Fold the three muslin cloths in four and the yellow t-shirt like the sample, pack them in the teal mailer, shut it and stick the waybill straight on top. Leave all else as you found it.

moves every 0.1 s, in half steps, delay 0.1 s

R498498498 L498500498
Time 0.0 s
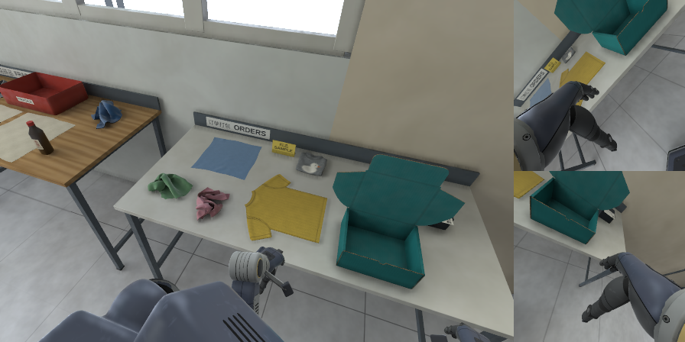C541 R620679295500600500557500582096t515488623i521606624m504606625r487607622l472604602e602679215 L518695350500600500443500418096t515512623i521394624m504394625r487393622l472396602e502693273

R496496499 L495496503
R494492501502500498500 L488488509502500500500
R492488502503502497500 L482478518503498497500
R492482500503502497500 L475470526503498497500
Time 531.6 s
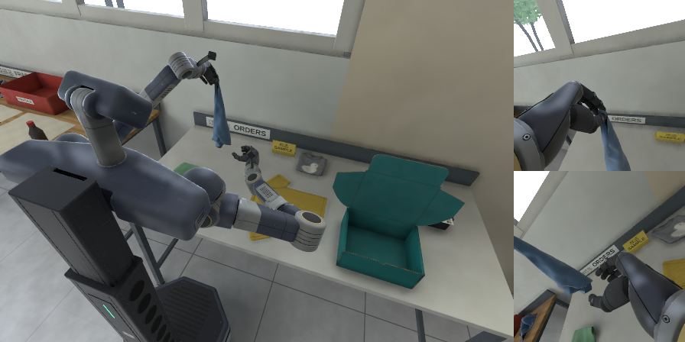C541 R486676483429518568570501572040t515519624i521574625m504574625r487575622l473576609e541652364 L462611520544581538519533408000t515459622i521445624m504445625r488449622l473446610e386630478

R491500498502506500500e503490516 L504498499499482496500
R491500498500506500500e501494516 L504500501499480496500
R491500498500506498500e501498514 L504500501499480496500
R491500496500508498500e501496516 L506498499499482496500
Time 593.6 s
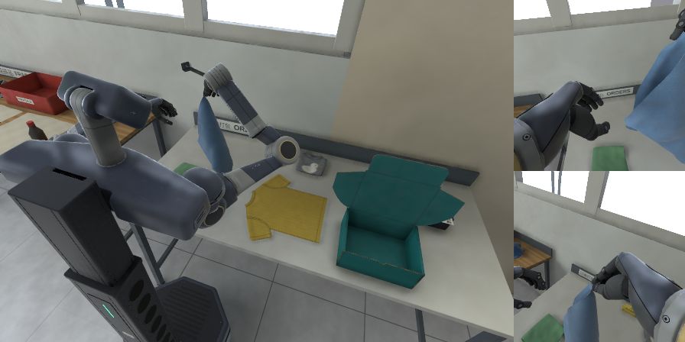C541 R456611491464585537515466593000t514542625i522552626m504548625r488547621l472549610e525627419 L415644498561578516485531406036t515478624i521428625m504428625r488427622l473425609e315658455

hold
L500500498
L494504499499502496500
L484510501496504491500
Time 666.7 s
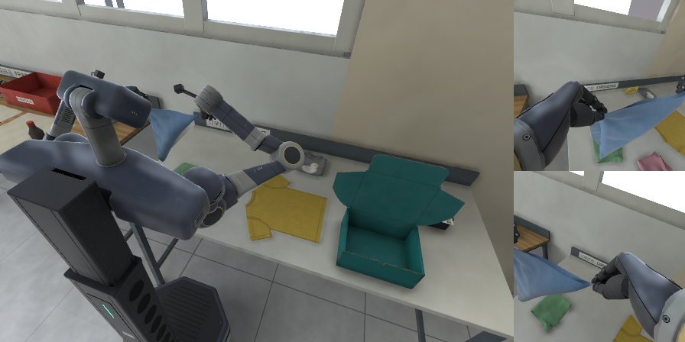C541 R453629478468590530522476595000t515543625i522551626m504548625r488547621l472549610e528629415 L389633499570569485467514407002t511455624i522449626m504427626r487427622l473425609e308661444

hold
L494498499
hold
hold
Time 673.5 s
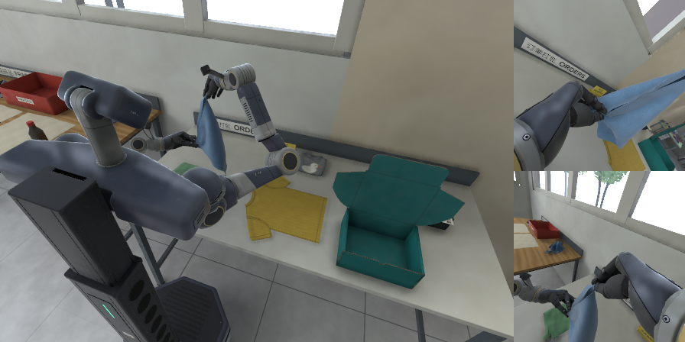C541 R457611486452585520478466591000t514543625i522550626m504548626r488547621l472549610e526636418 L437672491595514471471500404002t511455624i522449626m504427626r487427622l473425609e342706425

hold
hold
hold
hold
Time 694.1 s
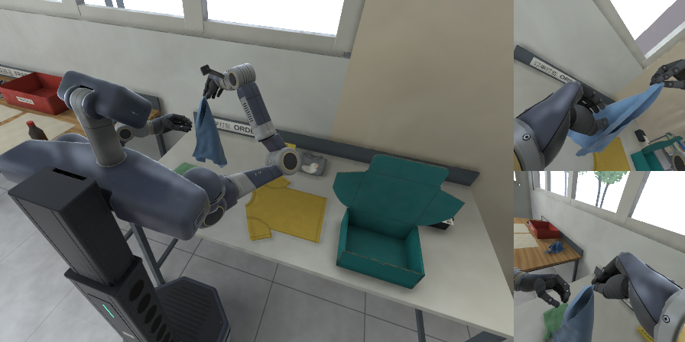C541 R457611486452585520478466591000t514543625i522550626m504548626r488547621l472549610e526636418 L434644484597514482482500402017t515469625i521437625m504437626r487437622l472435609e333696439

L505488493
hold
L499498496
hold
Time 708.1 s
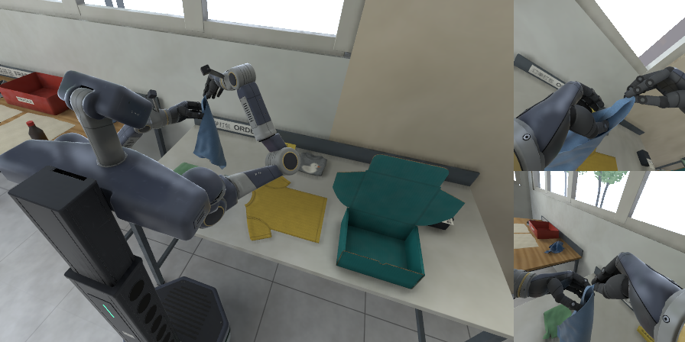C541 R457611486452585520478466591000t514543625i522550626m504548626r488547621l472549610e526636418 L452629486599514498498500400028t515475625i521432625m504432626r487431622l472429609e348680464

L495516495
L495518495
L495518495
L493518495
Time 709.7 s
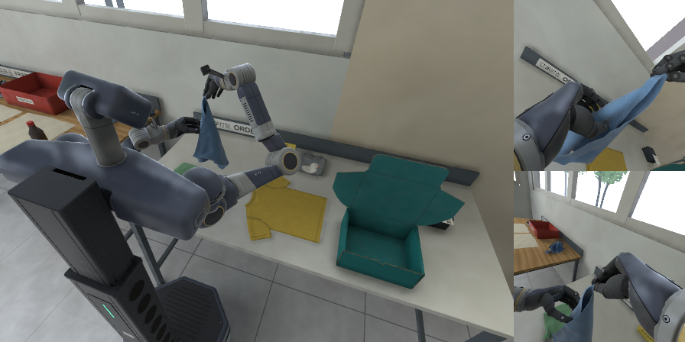C541 R457611486452585520478466591000t514543625i522550626m504548626r488547621l472549610e526636418 L448646484599514498498500400028t515475625i521432625m504432626r487431622l472429609e343696446

L495516495
L495514495
L495510497e492504490
L497506497
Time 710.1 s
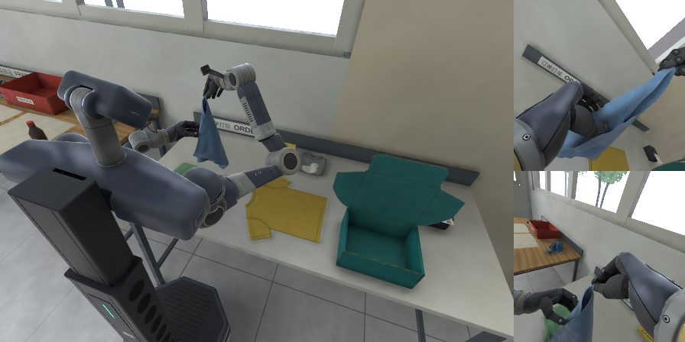C541 R457611486452585520478466591000t514543625i522550626m504548626r488547621l472549610e526636418 L447651483599514498498500400028t515475625i521432625m504432626r487431622l472429609e342700440

hold
hold
L500500498
hold
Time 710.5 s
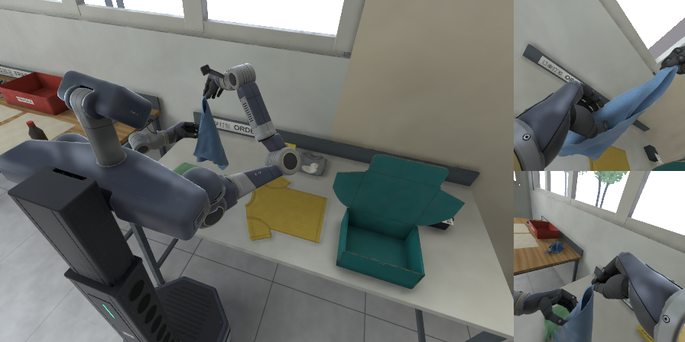C541 R457611486452585520478466591000t514543625i522550626m504548626r488547621l472549610e526636418 L446651483599514498498500400028t515475625i521432625m504432626r487431622l472429609e342700439

hold
hold
hold
hold
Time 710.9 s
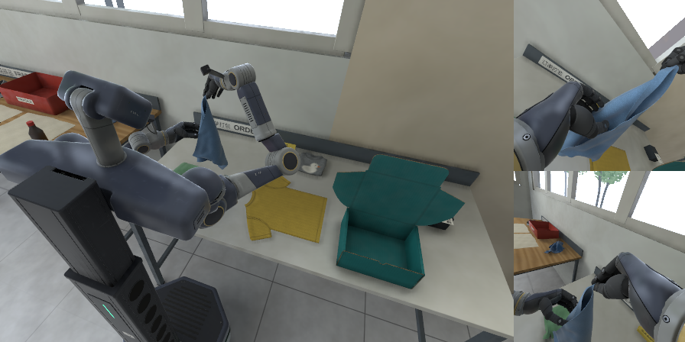C541 R457611486452585520478466591000t514543625i522550626m504548626r488547621l472549610e526636418 L446651483599514498498500400028t515475625i521432625m504432626r487431622l472429609e342700439

hold
hold
hold
hold
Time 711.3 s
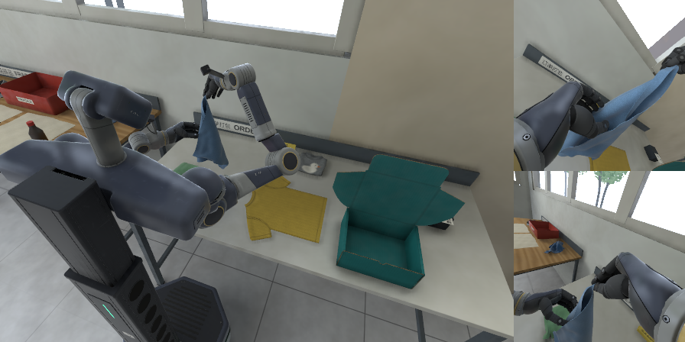C541 R457611486452585520478466591000t514543625i522550626m504548626r488547621l472549610e526636418 L446651483599514498498500400028t515475625i521432625m504432626r487431622l472429609e342700439

hold
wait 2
L499502496
L499506496
L497510497
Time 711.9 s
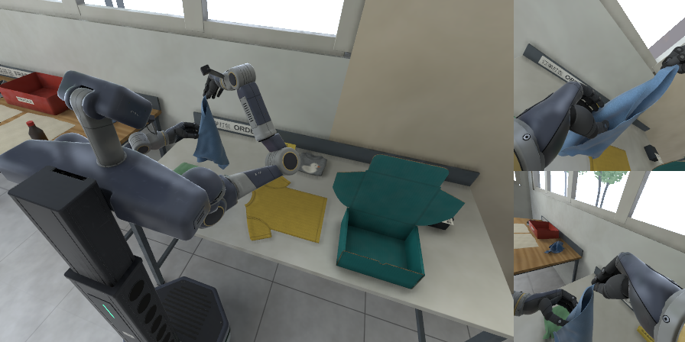C541 R457611486452585520478466591000t514543625i522550626m504548626r488547621l472549610e526636418 L446652483599514498498500400028t515475625i521432625m504432626r487431622l472429609e342700439

L498514498
L498518498
L497520497
L497520497
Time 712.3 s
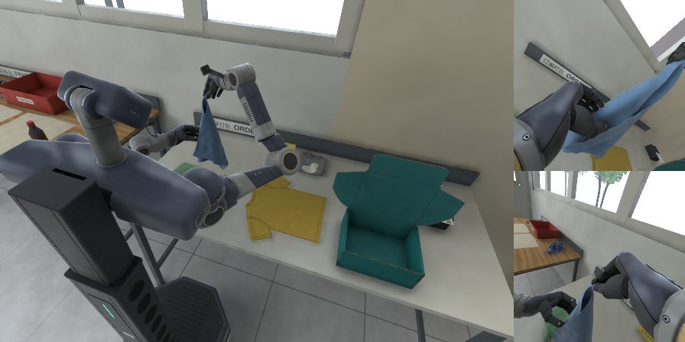C541 R457611486452585520478466591000t514543625i522550626m504548626r488547621l472549610e526636418 L446656483599514498498500400028t515475625i521432625m504432626r487431622l472429609e342703433

L497520497
L499522496
L500520498
L498520498
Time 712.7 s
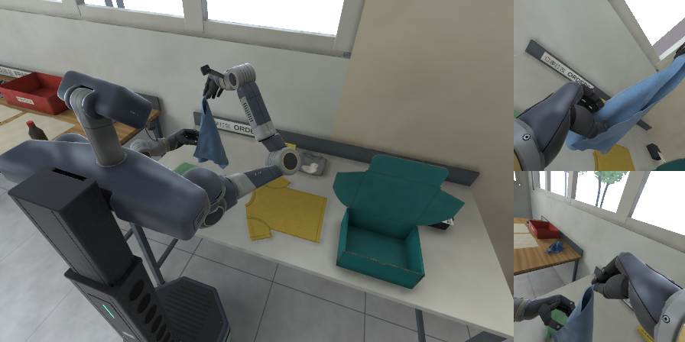C541 R457611486452585520478466591000t514543625i522550626m504548626r488547621l472549610e526636418 L446660482599514498498500400028t515475625i521432625m504432626r487431622l472429609e342705428

L497520497e493504479
L497522497
L497520497500500498500
L499520496
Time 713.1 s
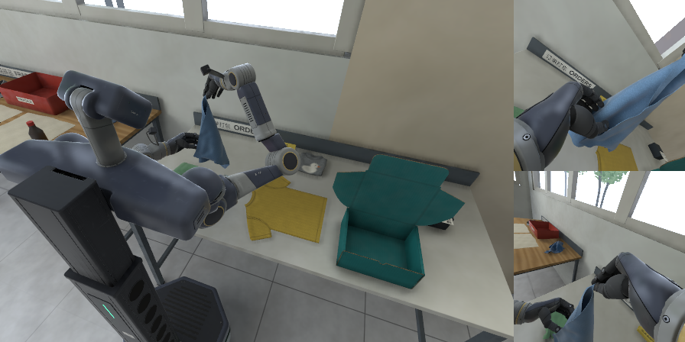C541 R457611486452585520478466591000t514543625i522550626m504548626r488547621l472549610e526636418 L445666482599514498498500400028t515475625i521432625m504432626r487431622l472429609e341706422

L500520498
L500520498
R500498498 L497522497
L497522497
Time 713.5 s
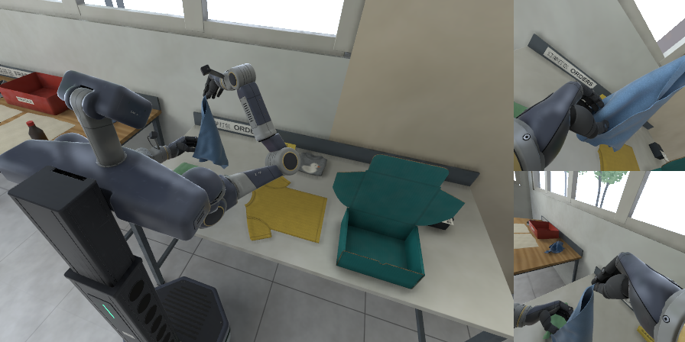C541 R457611486452585520478466591000t514543625i522550626m504548626r488547621l472549610e526636418 L446670482599513498498500400028t515475625i521432625m504432626r487431622l472429609e341707419

L497520497
L499518496
L500516498
L500512498
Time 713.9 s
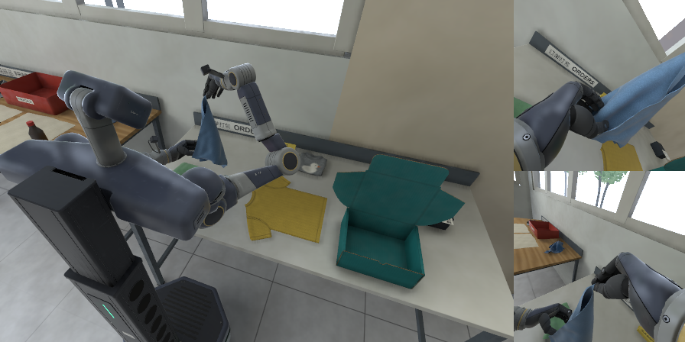C541 R457611486452585520478466591000t514543625i522550626m504548626r488547621l472549610e526636418 L445675482599513498498500400028t515475625i521432625m504432626r487431622l472429609e339706416

L500508498
L498504498
hold
hold
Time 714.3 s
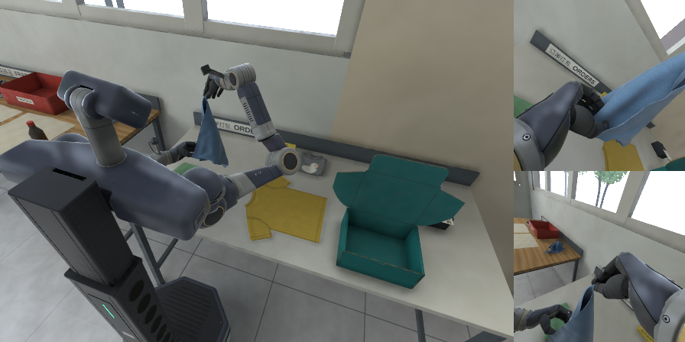C541 R457611486452585520478466591000t514543625i522550626m504548626r488547621l472549610e526636418 L445676482599514498498500400028t515475625i521432625m504432626r487431622l472429609e338706415

hold
hold
hold
hold
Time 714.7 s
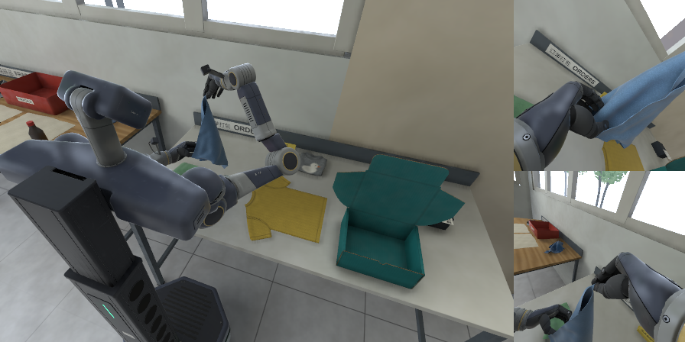C541 R457611486452585520478466591000t514543625i522550626m504548626r488547621l472549610e526636418 L445676482599514498498500400028t515475625i521432625m504432626r487431622l472429609e338706415

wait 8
L500504498
L498508498
L495512497
L495516497
L493516497
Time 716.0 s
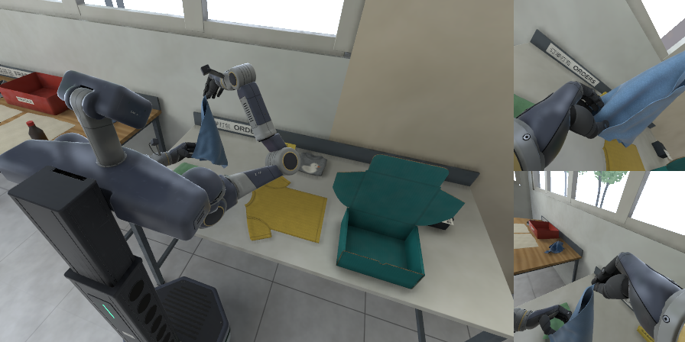C541 R457611486452585520478466591000t514543625i522550626m504548626r488547621l472549610e526636418 L445678482599514498498500400028t515475625i521432625m504432626r487431622l472429609e337706415

L491514498
L487510499
L484506500
L481502498
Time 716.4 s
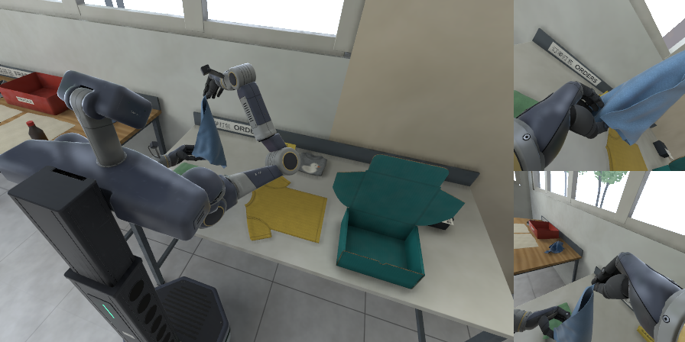C541 R457611486452585520478466591000t514543625i522550626m504548626r488547621l472549610e526636418 L443681482599514498498500400028t515475625i521432625m504432626r487431622l472429609e333704414

L477500499
L475500499
L473500500
L475500497
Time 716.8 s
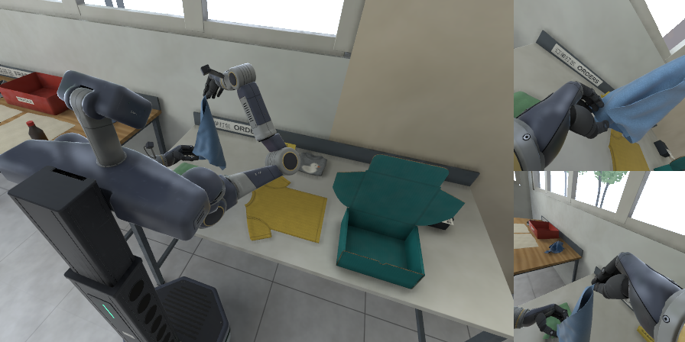C541 R457611486452585520478466591000t514543625i522550626m504548626r488547621l472549610e526636418 L438682482599514498498500400028t515475625i521432625m504432626r487431622l472429609e325699414

L479500496
L481500498500504500500
L483498498500508500500
L483496498500510500500
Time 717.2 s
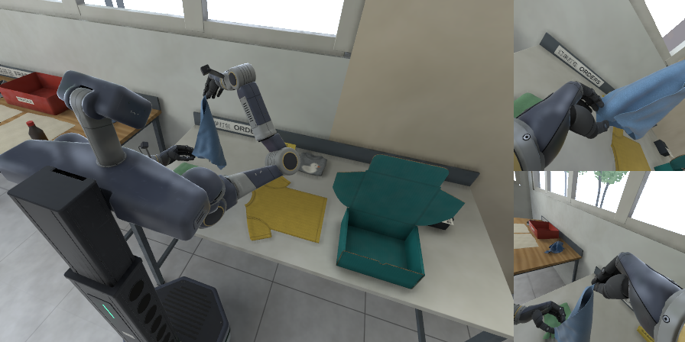C541 R457611486452585520478466591000t514543625i522550626m504548626r488547621l472549610e526636418 L434682482599514497497500400028t515475625i521432625m504432626r487431622l472429609e320695415

L485496497500510500500
L485496497500510500500
L485494497500510500500
L487492497500510500500
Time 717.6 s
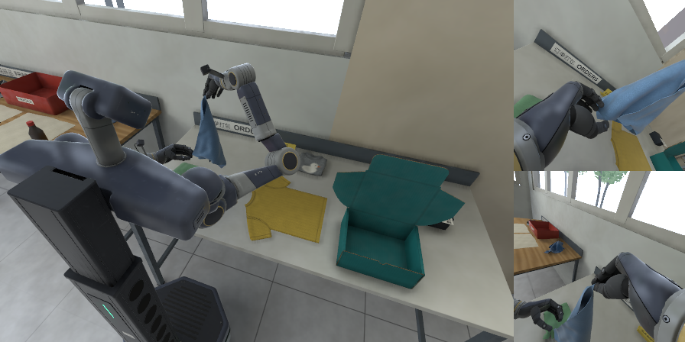C541 R457611486452585520478466591000t514543625i522550626m504548626r488547621l472549610e526636418 L430681482598514489489500401028t515475625i521432625m504432626r487431622l472429609e310682423

L487492497500510500500
L489492496500510500500
L491490496502510500500
L493488495502508500500
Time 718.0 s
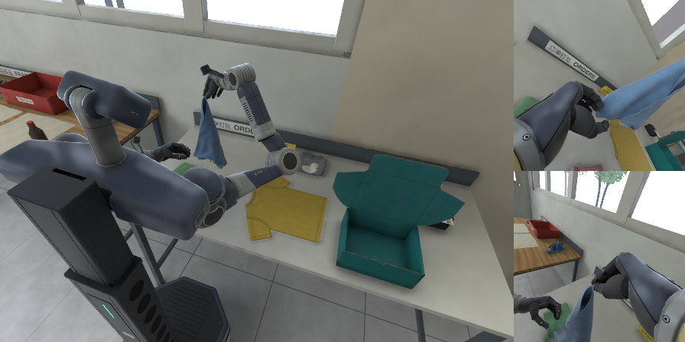C541 R457611486452585520478466591000t514543625i522550626m504548626r488547621l472549610e526636418 L427679481597514481480500402028t515475625i521432625m504432626r487431622l472429609e303660435

L492488493500506500500
L494484493
L496482493
L496480493
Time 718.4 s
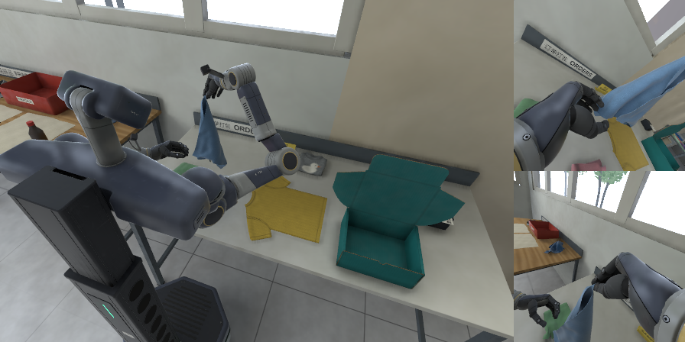C541 R457611486452585520478466591000t514543625i522550626m504548626r488547621l472549610e526636418 L426676480596514477477500403028t515475625i521432625m504432626r487431622l472429609e301653436

L496480493
L497486495
L499490496
hold
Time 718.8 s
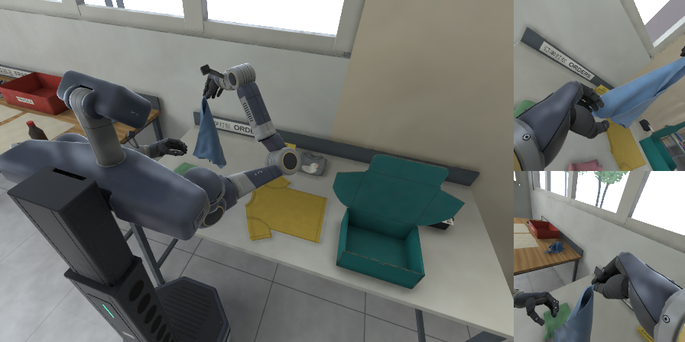C541 R457611486452585520478466591000t514543625i522550626m504548626r488547621l472549610e526636418 L425673479596514477477500403028t515475625i521432625m504432626r487431622l472429609e301651435

hold
hold
hold
hold
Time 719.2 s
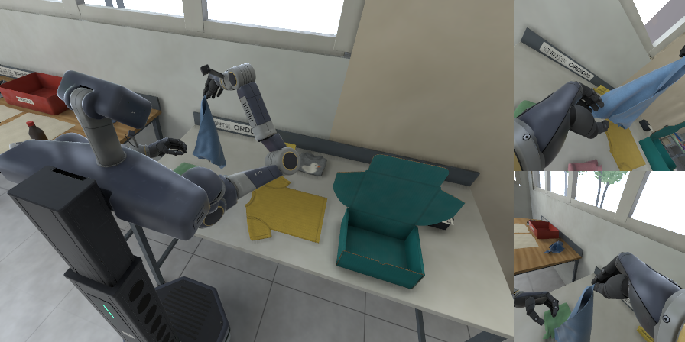C541 R457611486452585520478466591000t514543625i522550626m504548626r488547621l472549610e526636418 L425672479596514477477500403028t515475625i521432625m504432626r487431622l472429609e301651435

hold
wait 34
L503498497t500497500i500502500m500502500r500503500l500502500
L507500496500502500500t501494499
L514500497500504500500t500498500i500502500l500502500
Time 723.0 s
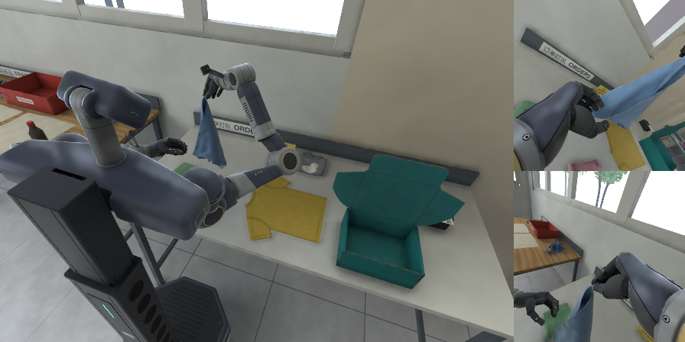C541 R457611486452585520478466591000t514543625i522550626m504548626r488547621l472549610e526636418 L425672479596514477477500403026t515474625i521433625m504433626r487432622l472430609e301651435

L518500498500506500500
L521500495500506500500t500501500
L523502495500506500500
L523500493500506500500
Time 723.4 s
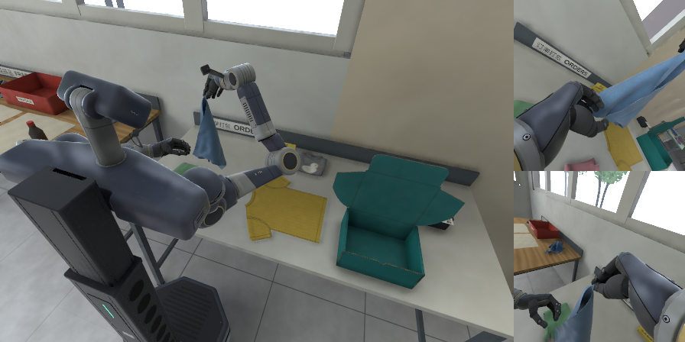C541 R457611486452585520478466591000t514543625i522550626m504548626r488547621l472549610e526636418 L430673479595514473472500404023t515472624i521434625m504434626r487434622l472431609e303651440

L525498491500506500500
L525500491500504500500
L523500491500502500500
L521498491500502500500
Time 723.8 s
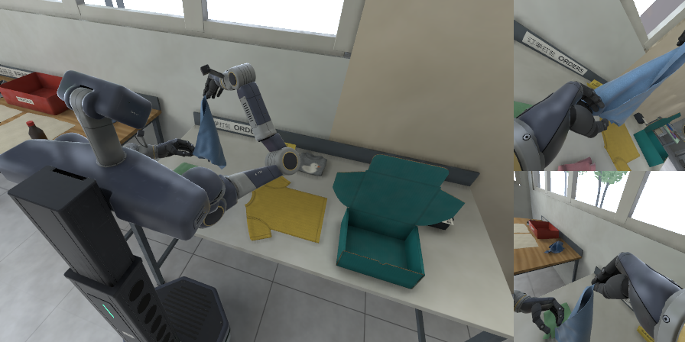C541 R457611486452585520478466591000t514543625i522550626m504548626r488547621l472549610e526636418 L435673477594514469469500405023t515472624i521434625m504434626r487434622l472431609e306654444

L516498490500502500500
L513498493502502500500
L509500494
L505500497
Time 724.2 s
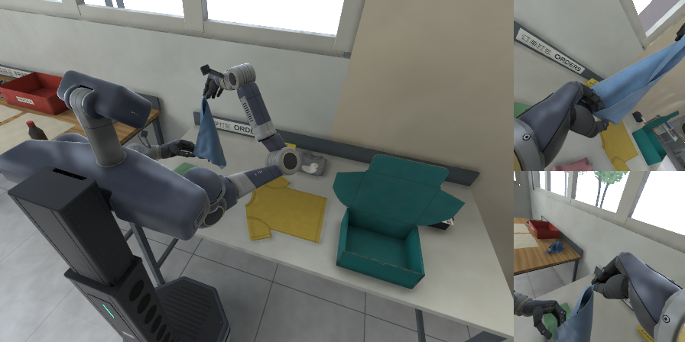C541 R457611486452585520478466591000t514543625i522550626m504548626r488547621l472549610e526636418 L438673476594514468467500406023t515472624i521434625m504434626r487434622l472431609e308659445

hold
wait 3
Lt500499500i500501500m500502500r500503500l500502500
Lt500496500i500505500m500506500r500505500l500505500
hold
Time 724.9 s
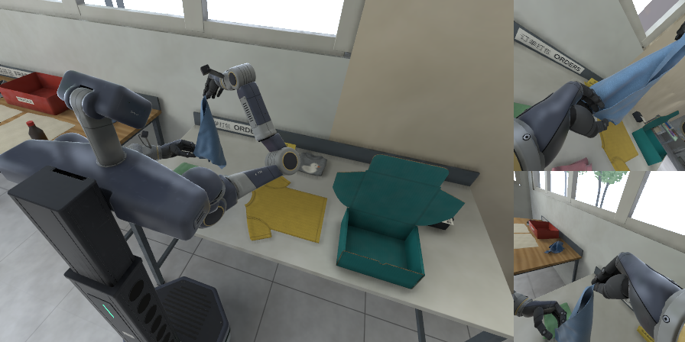C541 R457611486452585520478466591000t514543625i522550626m504548626r488547621l472549610e526636418 L439673476594514468467500405020t515471624i521435625m504436626r487436622l472433609e308660445

Lt500496500i500504500l500504500
Lt500497499m500501499
Lt500501500
Lt500499500i500501500m500501500r500505500l500505500
Lt500495499i500503499m500502500r500506500l500506500
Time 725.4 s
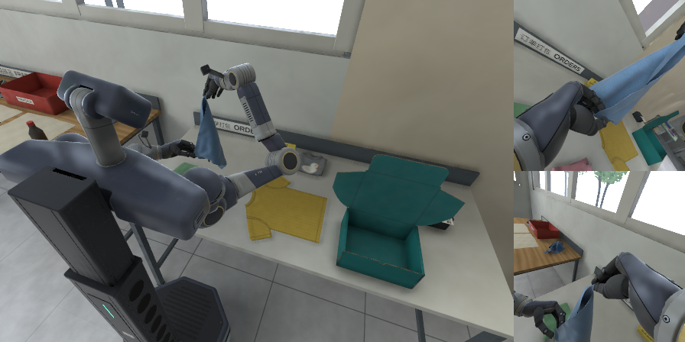C541 R457611486452585520478466591000t514543625i522550626m504548626r488547621l472549610e526636418 L439673476594514468467500405012t515467624i521439625m504440625r487439622l472437609e308660445

Lt501492498i500504499m500503500
Lt500500501i500499500m500499500r500497500l501497500
hold
Li500498501
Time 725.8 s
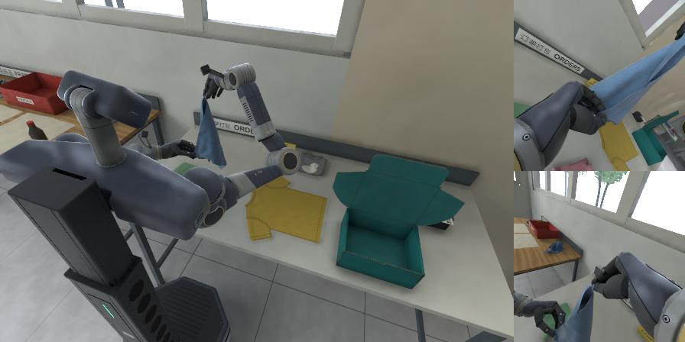C541 R457611486452585520478466591000t514543625i522550626m504548626r488547621l472549610e526636418 L439673476594514468467500405005t516462623i521442625m504442625r487444622l472442609e308660445

Lt500502500l500498500
hold
Lt500496500i500503500m500502500r500504500l500502500
Lt500495500i500506500m500505500r500506499l500505500
Lt500495500r500506499
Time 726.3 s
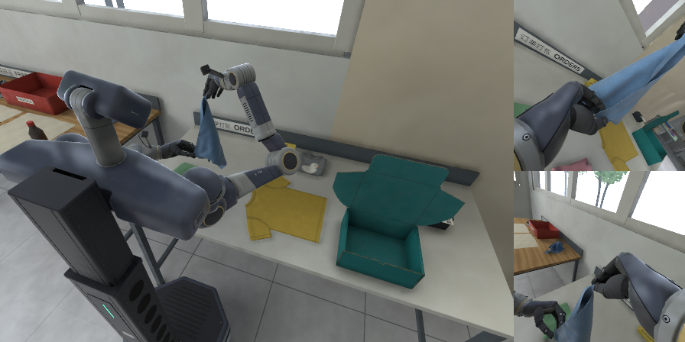C541 R457611486452585520478466591000t514543625i522550626m504548626r488547621l472549610e526636418 L439673476594514468467500405011t515466624i521440626m504440625r487440622l473438609e308660445

Lt500495500i500506500m500505500r501506500l500505500
Lt500495500i500506500m500505500r501505500l500505500
Lt500495500i500506499m500505500r500505500l500505500
Lt500494500i500507499m500505500r500505500l500505500
